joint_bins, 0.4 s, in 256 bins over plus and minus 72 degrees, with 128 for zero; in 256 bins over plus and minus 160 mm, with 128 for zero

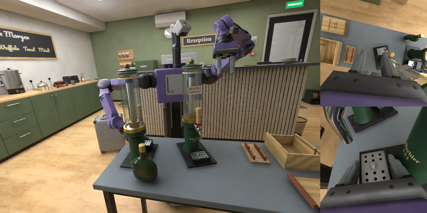R joints 86 93 58 115 135 45 -112, 387 -273 47, 23 79 -58, 96 -28 0, 73. L joints 140 34 68 91 87 94 9, 546 118 443, 41 -11 -90, -26 -97 0, 40. Torso joints 678. Base. Camera 1161 -204 498, -96 5 -29, 7 100 -7

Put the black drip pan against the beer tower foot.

127 126 126 126 132 126 124 172 128 128 128 128 128 128 128 108 128 128 128 128
